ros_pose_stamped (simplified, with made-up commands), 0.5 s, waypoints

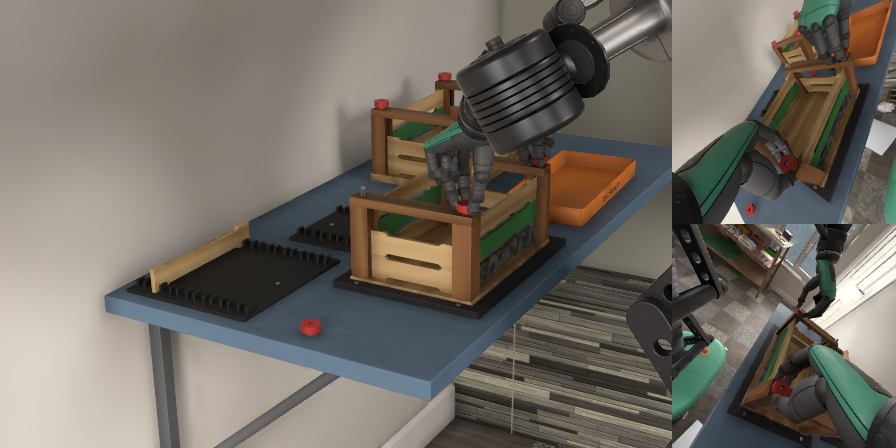R 352 -127 155, -1 0 -100, 7 100 0, 17, tips 16 30 124, 24 61 125, 6 63 125, -10 43 56, -22 42 51. L 354 123 156, 1 0 -100, -82 57 0, 18, tips 15 -30 124, 23 -63 125, 7 -62 125, -10 -43 56, -22 -41 51. Base. Camera -284 1435 667, 51 -79 -35, -84 -54 -3
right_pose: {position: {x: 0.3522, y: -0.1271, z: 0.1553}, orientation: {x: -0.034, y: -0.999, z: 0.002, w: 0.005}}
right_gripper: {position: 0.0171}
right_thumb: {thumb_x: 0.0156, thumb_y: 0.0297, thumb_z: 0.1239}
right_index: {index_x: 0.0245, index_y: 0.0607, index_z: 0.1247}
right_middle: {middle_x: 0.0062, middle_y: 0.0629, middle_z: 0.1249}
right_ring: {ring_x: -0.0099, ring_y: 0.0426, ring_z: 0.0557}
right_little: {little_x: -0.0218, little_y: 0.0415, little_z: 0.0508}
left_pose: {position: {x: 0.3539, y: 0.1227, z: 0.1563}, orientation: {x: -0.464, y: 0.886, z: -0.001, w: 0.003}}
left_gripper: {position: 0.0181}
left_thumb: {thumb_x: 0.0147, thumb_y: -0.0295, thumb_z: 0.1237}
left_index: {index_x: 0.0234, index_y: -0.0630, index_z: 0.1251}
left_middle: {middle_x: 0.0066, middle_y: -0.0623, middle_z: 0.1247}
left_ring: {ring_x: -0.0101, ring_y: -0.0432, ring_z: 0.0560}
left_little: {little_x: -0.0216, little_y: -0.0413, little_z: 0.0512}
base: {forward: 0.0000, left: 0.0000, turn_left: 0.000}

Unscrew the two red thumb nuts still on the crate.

right_pose: {position: {x: 0.3526, y: -0.1264, z: 0.1551}, orientation: {x: 0.430, y: -0.903, z: -0.004, w: 0.006}}
right_gripper: {position: 0.0025}
right_thumb: {thumb_x: 0.0177, thumb_y: 0.0597, thumb_z: 0.1110}
right_index: {index_x: 0.0215, index_y: 0.0487, index_z: 0.1197}
right_middle: {middle_x: 0.0052, middle_y: 0.0479, middle_z: 0.1179}
right_ring: {ring_x: -0.0103, ring_y: 0.0421, ring_z: 0.0559}
right_little: {little_x: -0.0214, little_y: 0.0415, little_z: 0.0507}
left_pose: {position: {x: 0.3548, y: 0.1228, z: 0.1559}, orientation: {x: -0.817, y: 0.576, z: -0.002, w: 0.002}}
left_gripper: {position: 0.0033}
left_thumb: {thumb_x: 0.0197, thumb_y: -0.0606, thumb_z: 0.1107}
left_index: {index_x: 0.0214, index_y: -0.0459, index_z: 0.1191}
left_middle: {middle_x: 0.0056, middle_y: -0.0473, middle_z: 0.1177}
left_ring: {ring_x: -0.0104, ring_y: -0.0427, ring_z: 0.0561}
left_little: {little_x: -0.0209, little_y: -0.0408, little_z: 0.0518}
base: {forward: 0.0002, left: 0.0000, turn_left: 0.000}
